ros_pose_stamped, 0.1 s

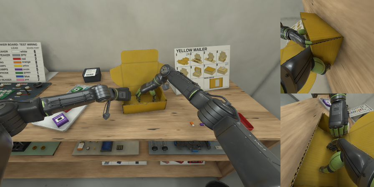R 608 -36 16, 2 0 -100, 5 100 0, 74, tips 14 1 124, 20 90 125, 3 90 124, -12 91 122, -27 92 108. L 620 107 31, 74 22 -63, -16 98 15, 6, tips 14 -36 123, 21 -59 123, 4 -56 125, -12 -55 122, -27 -57 109. Base. Head 0 39. Camera 100 0 478, 78 0 -62, 0 -100 0
right_pose: {position: {x: 0.6080, y: -0.0361, z: 0.0164}, orientation: {x: 0.024, y: 1.000, z: 0.002, w: 0.008}}
right_gripper: {position: 0.0744}
right_thumb: {thumb_x: 0.0139, thumb_y: 0.0007, thumb_z: 0.1242}
right_index: {index_x: 0.0201, index_y: 0.0899, index_z: 0.1249}
right_middle: {middle_x: 0.0031, middle_y: 0.0903, middle_z: 0.1245}
right_ring: {ring_x: -0.0123, ring_y: 0.0910, ring_z: 0.1218}
right_little: {little_x: -0.0274, little_y: 0.0923, little_z: 0.1081}
left_pose: {position: {x: 0.6204, y: 0.1075, z: 0.0306}, orientation: {x: -0.041, y: 0.903, z: 0.103, w: 0.415}}
left_gripper: {position: 0.0065}
left_thumb: {thumb_x: 0.0136, thumb_y: -0.0358, thumb_z: 0.1227}
left_index: {index_x: 0.0205, index_y: -0.0586, index_z: 0.1234}
left_middle: {middle_x: 0.0044, middle_y: -0.0558, middle_z: 0.1250}
left_ring: {ring_x: -0.0125, ring_y: -0.0553, ring_z: 0.1220}
left_little: {little_x: -0.0273, little_y: -0.0573, little_z: 0.1093}
base: {forward: 0.0000, left: 0.0000, turn_left: 0.000}
head: {pan: 0.002, tilt: 0.679}

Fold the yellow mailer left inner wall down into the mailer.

right_pose: {position: {x: 0.6081, y: -0.0381, z: 0.0061}, orientation: {x: 0.023, y: 1.000, z: -0.001, w: 0.002}}
right_gripper: {position: 0.0704}
right_thumb: {thumb_x: 0.0147, thumb_y: 0.0053, thumb_z: 0.1250}
right_index: {index_x: 0.0209, index_y: 0.0880, index_z: 0.1256}
right_middle: {middle_x: 0.0038, middle_y: 0.0890, middle_z: 0.1255}
right_ring: {ring_x: -0.0123, ring_y: 0.0870, ring_z: 0.1218}
right_little: {little_x: -0.0274, little_y: 0.0888, little_z: 0.1087}
left_pose: {position: {x: 0.6222, y: 0.1113, z: 0.0133}, orientation: {x: -0.035, y: 0.895, z: 0.107, w: 0.432}}
left_gripper: {position: 0.0000}
left_thumb: {thumb_x: 0.0165, thumb_y: -0.0439, thumb_z: 0.1199}
left_index: {index_x: 0.0205, index_y: -0.0581, index_z: 0.1232}
left_middle: {middle_x: 0.0046, middle_y: -0.0527, middle_z: 0.1238}
left_ring: {ring_x: -0.0125, ring_y: -0.0556, ring_z: 0.1220}
left_little: {little_x: -0.0275, little_y: -0.0564, little_z: 0.1093}
head: {pan: 0.004, tilt: 0.682}
